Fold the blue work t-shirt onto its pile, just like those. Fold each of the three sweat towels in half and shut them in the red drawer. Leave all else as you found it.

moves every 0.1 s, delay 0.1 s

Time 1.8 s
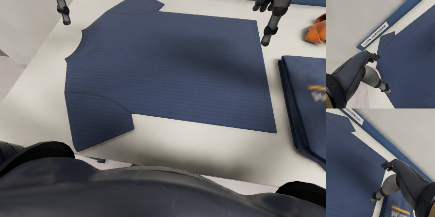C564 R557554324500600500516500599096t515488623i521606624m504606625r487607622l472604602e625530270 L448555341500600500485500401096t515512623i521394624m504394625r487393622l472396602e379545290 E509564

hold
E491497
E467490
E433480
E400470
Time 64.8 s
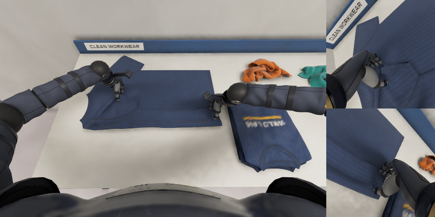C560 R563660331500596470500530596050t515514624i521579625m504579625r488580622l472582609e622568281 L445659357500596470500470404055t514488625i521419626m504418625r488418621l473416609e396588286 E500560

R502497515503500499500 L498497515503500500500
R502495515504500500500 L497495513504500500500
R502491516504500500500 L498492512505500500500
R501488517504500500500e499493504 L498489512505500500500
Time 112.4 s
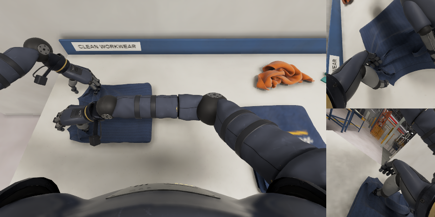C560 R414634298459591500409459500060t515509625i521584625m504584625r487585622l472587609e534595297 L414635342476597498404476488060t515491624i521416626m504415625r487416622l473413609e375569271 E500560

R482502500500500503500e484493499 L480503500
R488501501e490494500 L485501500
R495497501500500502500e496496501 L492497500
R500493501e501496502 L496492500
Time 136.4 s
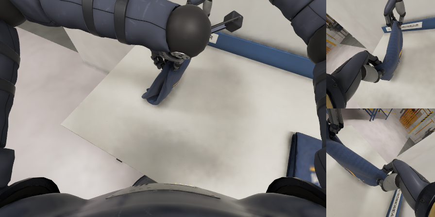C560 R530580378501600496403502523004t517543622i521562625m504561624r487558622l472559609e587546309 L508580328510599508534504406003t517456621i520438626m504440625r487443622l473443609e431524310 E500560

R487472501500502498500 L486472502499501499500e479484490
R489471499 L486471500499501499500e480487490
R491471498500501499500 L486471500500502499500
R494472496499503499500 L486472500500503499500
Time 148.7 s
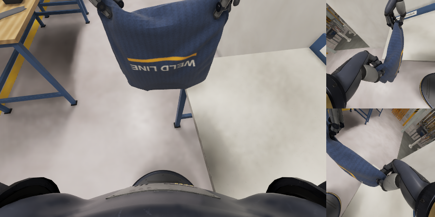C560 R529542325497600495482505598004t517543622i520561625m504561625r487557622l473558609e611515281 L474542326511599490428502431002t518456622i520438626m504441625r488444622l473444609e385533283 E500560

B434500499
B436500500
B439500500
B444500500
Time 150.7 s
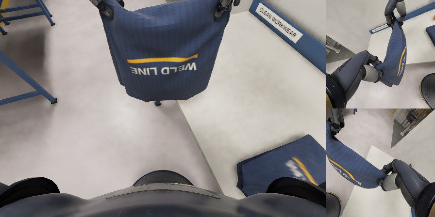C560 R530542325497600495482505598004t517543622i520561625m504561625r487557622l473558609e613515282 L474542326511599490428502431002t518456622i520438626m504441625r488444622l473444609e387533290 E500560

R501499499 B493500428
B493500425
Rt502520490 B492500422
B492500419
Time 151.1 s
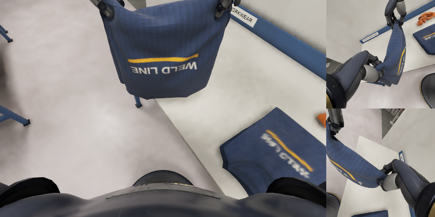C560 R530542325497600495483505598004t516543622i520561625m504561625r487557622l473558609e613515281 L474542326511599490428502431002t518456622i520438626m504441625r488444622l473444609e388533290 E500560

B492500417
B491500416
B491500415
L500499499 B492500415
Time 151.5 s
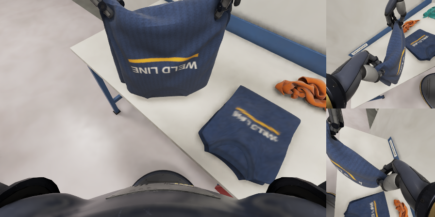C560 R530542325497600495483505598004t516543622i520561625m504561625r487557622l473558609e614515281 L474542326511599490428501431002t518456622i520438626m504441625r488445622l473444609e388533290 E500560

B492500416
L500500500 B492500418
B492500420
B492500423
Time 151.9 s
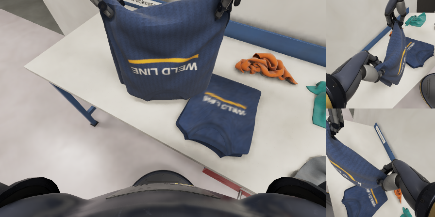C560 R530542325497600495483505598004t515543622i520561625m504561625r487557622l473558609e613515281 L474542326511599490428502431002t519456622i520438626m504441625r488445622l473444609e388533290 E500560

B492500427
B493500431
Rm500494497 B493500435
B494500441
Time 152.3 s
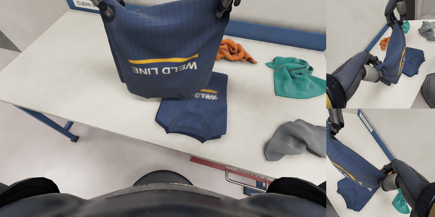C560 R530542325497600495482505598004t515543622i520561625m504561625r487557622l473558609e611515285 L474542326511599491428502431002t519456622i520438626m504441625r488445622l473444609e385533287 E500560

B495500447
B495500453
B495500460
L498499499 B496500467
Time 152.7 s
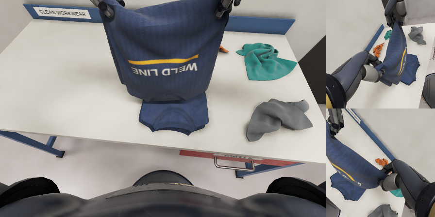C560 R530542325497600495482505598004t515543622i520561625m504561625r487557622l473558609e612515283 L474542326511599490428501431002t519456622i520438626m504441625r488445622l473444609e386533289 E500560

B497500474
B498500482
R498500501 B499500489
L498500500
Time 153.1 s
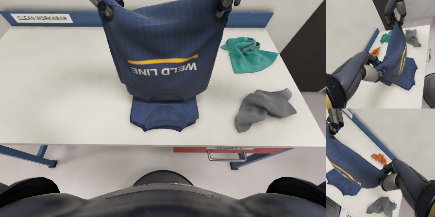C560 R530542325497600495482505598004t515543622i520561625m504561625r487557622l473558609e611515285 L474542326511599491428502431002t519456622i520438626m504441625r488445622l473444609e385533287 E500560

hold
L499500500
hold
hold
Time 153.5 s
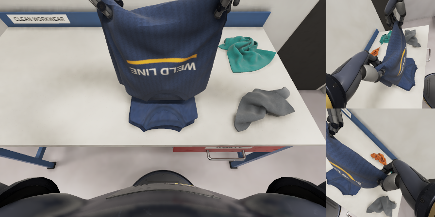C560 R529542326497600495483505598004t515543622i520561625m504561625r487557622l473558609e611515285 L474542326511599491428502431002t519456622i520438626m504441625r488445622l473444609e385533287 E500560

hold
E500495
E500484
E500475
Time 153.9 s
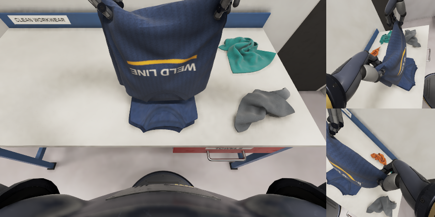C559 R529543325497600495483505598004t515542622i520561625m504561625r487557622l473558609e611516285 L474543325511599491428502431002t519456622i520438626m504441625r488445622l473444609e385534287 E500559

E500477
hold
hold
hold
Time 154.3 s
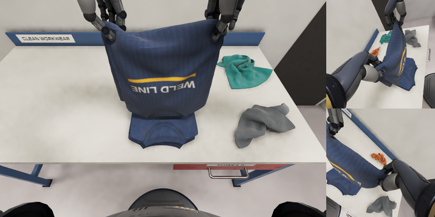C555 R529545324497600495483505598004t515542622i520561625m504561625r487557622l473558609e611517284 L474544324511599491428502431002t519456622i520438626m504441625r488445622l473444609e385535286 E500554

hold
hold
hold
hold
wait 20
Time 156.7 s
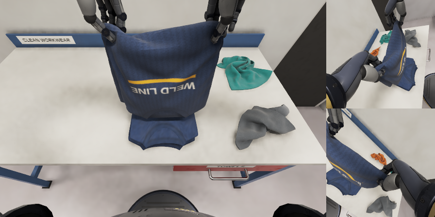C555 R529545324497600495483505598004t515542622i520561625m504561625r487557622l473558609e611517284 L474545324511599491428502431002t519456622i520438626m504441625r488445622l473444609e385535286 E500554

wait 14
R500500494 L500500494
R500500487 L499500487
R499500478 L499500478
R499501471 L499501471
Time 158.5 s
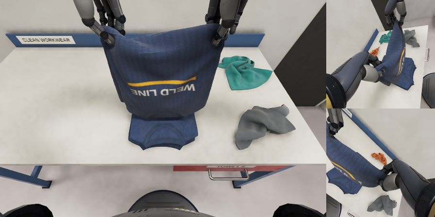C555 R529545319497600495483505598004t515542622i520561625m504561625r487557622l473558609e612517282 L473545319511599491428502431002t519456622i520438626m504441625r488445622l473444609e383535283 E500554

R499502469 L499502468
R499503470 L499503470
R500505474 L499505475
R500505479 L499506478
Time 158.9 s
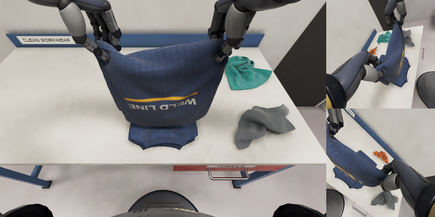C554 R529546306497600495483504598004t515542622i520561625m504561625r487557622l473558609e614516280 L473546306511599491428502431002t519456622i520438626m504441625r488445622l473444609e380536279 E500554

R500506484e502496495 L500506483
R500508488 L500507488
R499511493 L500510494
R499514498 L500514498
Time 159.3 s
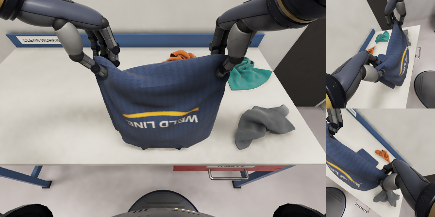C554 R529550301497600495483504598004t515542622i520561625m504561625r487557622l473558609e614515279 L473550301511599491428502431002t519456622i520438626m504441625r488445622l473444609e378537277 E500554

R500520500 L500521501
R501524502 L500524502e494509494
R500522504499500500500 L500522503499500500500e495508495
R500518506498500500500 L500518506498500500500
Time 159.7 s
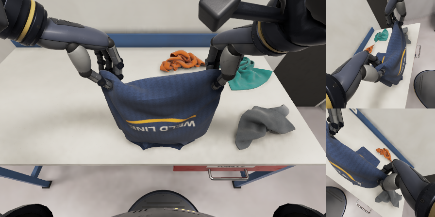C554 R529560301497600494482505598004t515542622i520561625m504561624r487557622l473558609e615519281 L473559301511599490428501431002t519456622i520438626m504441625r488445622l473444609e376541275 E500554

R500515512497500500500 L500515513497500500500
R501513519497500500500 L500513519497500500500
R501511524497500500500 L500511523497500500500
R501510526496500500500 L500511525497500500500
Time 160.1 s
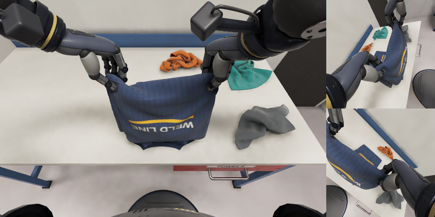C555 R529566309498599489482510598004t515542622i520561625m504561624r487557622l473558609e615524283 L473565309511598485428498431002t519456622i520438626m504441625r488445622l473444609e377544277 E500554

R500510525497500500500 L500511526497500500500
R500512524497500500500e497506506 L500511524497500500500
R500512522497500500500 L500512522497500500500
R500513520498500500500 L500512520497500500500
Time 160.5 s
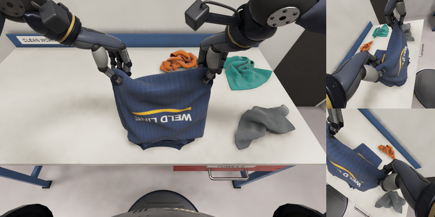C555 R529571319498599484482516597004t515542622i520561625m504561624r487557622l473558609e614528286 L473571319511597480428494431002t519456622i520438626m504441625r488445622l473444609e380547282 E500554

R501513519498501500500m501494498 L501513520498500500500
R501513519498501500500 L500514520498500500500
R500514519498500500500 L500514519498500500500
R500515519497500500500t503521490 L500514518497500500500e505504507
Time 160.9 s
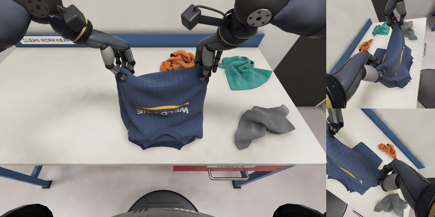C555 R529577328498598480483519597004t515542622i520561625m504561625r487557622l473558609e612531290 L473577328511596476428492432002t519456622i520438626m504441625r488445622l473444609e383551285 E500554

R500514519497500500500 L500514518497500500500e506503508
R500514519498500500500 L500515519498500500500
R500515518498500501500 L500515519498500500500
R500515518498500501500 L500515518498499500500
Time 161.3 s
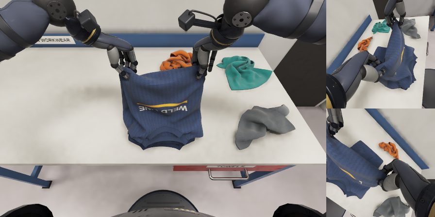C555 R529583336497597476482523596004t515542622i520561625m504561625r487557622l473558609e610535293 L473583336511595472427489432002t519456622i520438626m504441625r488445622l473444609e386553289 E500554

R500516518497500500500 L499515518498499500500
R500516517 L499516518497500500500
R499515516498500500500 L500515516m501507497
R500513515498500500500e493504506 L500514514498500500500
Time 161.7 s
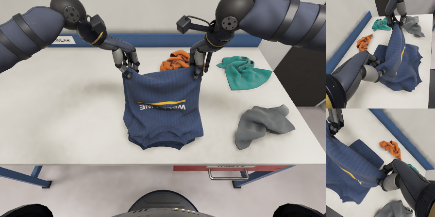C555 R529590343497596472482527595004t515542622i520561625m504561625r487557622l473558609e607539296 L473590344512594468428486432002t519456622i520438626m504441625r488445622l473444609e390556292 E500554

R500510511498501500500e495501504 L500510511
R500507507 L500507507499500501500
R500503503500500500500
hold
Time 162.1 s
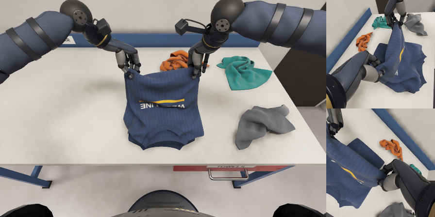C555 R529594347497595470483529594004t515542622i520561625m504561625r487557622l473558609e605540297 L473594347511593466428484433002t519456622i520438626m504441625r488445622l473444609e392557294 E500554

hold
hold
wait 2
L500500501
R501499500 L501499501
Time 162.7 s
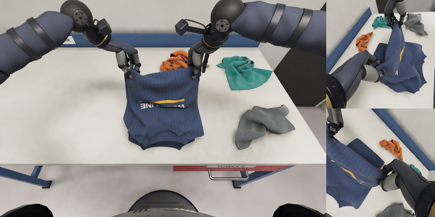C555 R529594347497595470482529594004t515542622i520561625m504561625r487557622l473558609e605540297 L473593347511594466428484433002t519456622i520438626m504441625r488445622l473444609e392557294 E500554

hold
R501500500
hold
hold
hold
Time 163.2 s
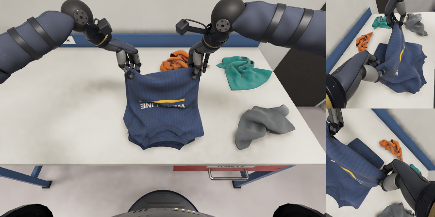C555 R529594347497595470482529594004t515542622i520561625m504561625r487557622l473558609e605540297 L473593347511594466428484433002t519456622i520438626m504441625r488445622l473444609e392557294 E500554

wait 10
R500501502 L500502502
R500503506499500500500 L500504506499500500500
R500506510498500500500 L500506510
R500509514498500500500 L499509514498500500500
R500511516498500500500 L500511516497500500500
